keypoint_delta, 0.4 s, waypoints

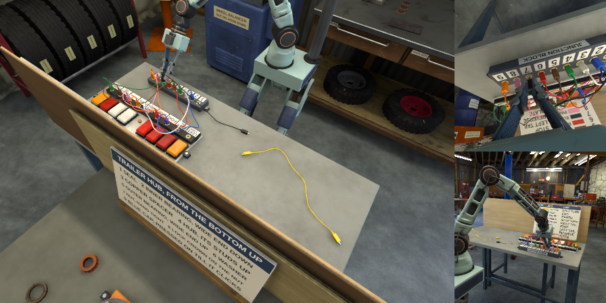R -254 763 969, -35 80 -49, 81 0 -59, 11. Base. Camera 836, 2 81 59, 100 -3 0

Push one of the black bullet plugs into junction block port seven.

R501511500509500494491500507 B500500500
